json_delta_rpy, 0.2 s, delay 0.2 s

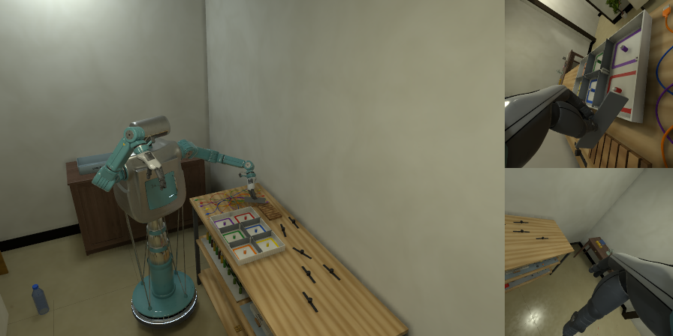R 505 -258 639, 0 0 -100, 100 0 0, 96, tips 15 -12 123, 21 106 124, 4 106 125. L 355 569 124, 32 18 -93, -61 79 -5, 0, tips 15 -42 124, 21 -53 125, 4 -54 126. Base. Camera 1710 -957 1406, -60 66 -46, 73 68 3

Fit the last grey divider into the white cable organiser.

{"left": {"position": {"x": -2.1, "y": -38.9, "z": -0.7}, "rotation": {"roll": -0.5, "pitch": -1.5, "yaw": -12.3}}}
